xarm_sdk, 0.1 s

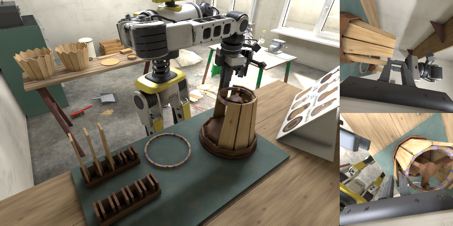R 384 -68 217, -3 2 -100, 86 -51 -3, 15. L 393 37 234, 40 -92 0, 0 0 100, 26. Base. Camera 702 -682 568, -57 57 -59, 72 70 -1
right.set_servo_cartesian([383.7, -68.5, 217.2, -178.2, -0.2, 59.4])
right.set_gripper_position(115)
left.set_servo_cartesian([393.0, 37.1, 233.5, 89.9, 0.0, 23.5])
left.set_gripper_position(199)
base.move(0.0, 0.0, 0.0)

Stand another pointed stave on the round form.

right.set_servo_cartesian([383.8, -68.5, 217.3, -177.8, -0.3, 59.4])
right.set_gripper_position(154)
left.set_servo_cartesian([393.2, 37.0, 233.2, 89.9, 0.0, 23.4])
base.move(-0.2, 0.0, 0.0)
